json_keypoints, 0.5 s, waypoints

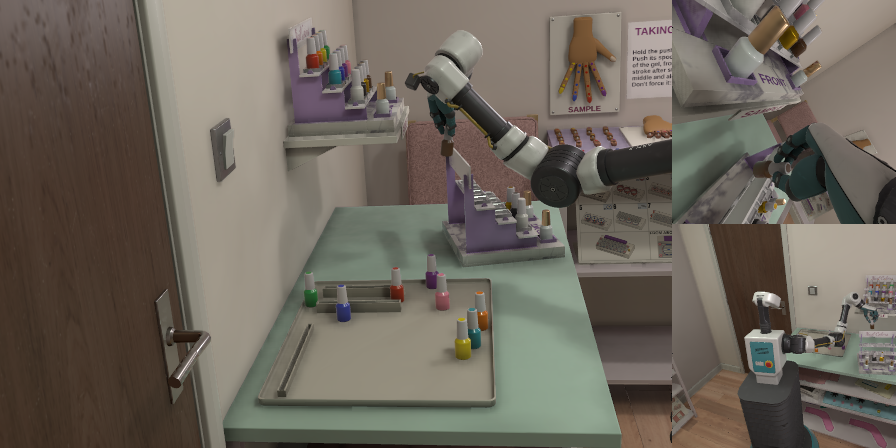R 472 -622 291, -18 -21 -96, 31 -94 14, 10, tips 15 34 124, 24 58 125, 6 60 125, -10 42 56, -22 42 51. Base. Camera 708 1192 691, 1 -95 -31, -100 1 -8
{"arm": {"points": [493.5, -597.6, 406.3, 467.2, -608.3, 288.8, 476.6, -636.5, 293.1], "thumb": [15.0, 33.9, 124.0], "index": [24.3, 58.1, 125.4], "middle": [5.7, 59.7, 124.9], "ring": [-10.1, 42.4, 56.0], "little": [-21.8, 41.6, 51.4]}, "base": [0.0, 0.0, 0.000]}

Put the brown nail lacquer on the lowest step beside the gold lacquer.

{"arm": {"points": [431.2, -694.7, 406.5, 403.1, -693.0, 289.4, 402.3, -712.9, 291.0], "thumb": [15.9, 46.3, 120.5], "index": [23.0, 51.4, 122.7], "middle": [5.6, 54.0, 122.3], "ring": [-9.6, 41.2, 56.7], "little": [-21.2, 40.7, 52.3]}, "base": [0.0, 0.2, 0.000]}
